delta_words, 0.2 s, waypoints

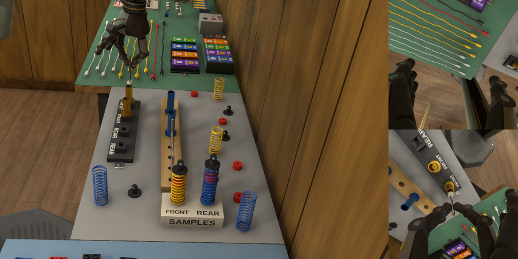R -141 474 1034, -9 99 5, -89 -10 45, 1, tips 0 -12 145, 23 91 138, 0 7 147, -23 91 138. L -220 372 1344, 0 100 0, 37 0 -93, 126, tips 0 76 145, 23 -74 147, 0 -74 147, -23 -74 147. Base. Camera 1451, 5 55 83, 100 -8 0

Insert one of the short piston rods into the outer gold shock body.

R down 3 near 2 tipnear 1 tipleft 1 close 1t500503499i500500500m500494498r500500500 L right 0 tipaway 0 B500500500
